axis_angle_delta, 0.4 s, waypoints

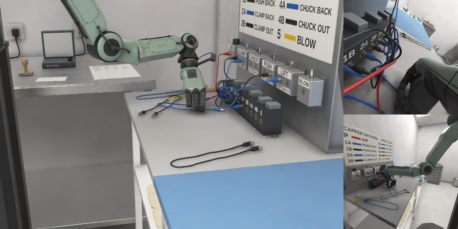R 580 96 -2, 9 -1 -100, -13 -99 0, 0, tips 23 47 129, 26 63 131, 8 52 81, -13 49 72. Base. Camera 219 -1326 477, 17 93 -32, 98 -18 -1

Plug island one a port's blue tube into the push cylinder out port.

position: -3.1 -0.8 0.4; rotation: -1.00 0.07 0.00 0.7; thumb: 0.0 0.6 -0.3; index: 0.0 -0.6 -0.3; middle: 0.0 0.1 -0.4; ring: 0.0 0.2 -0.4
base: 0.0 0.0 0.0
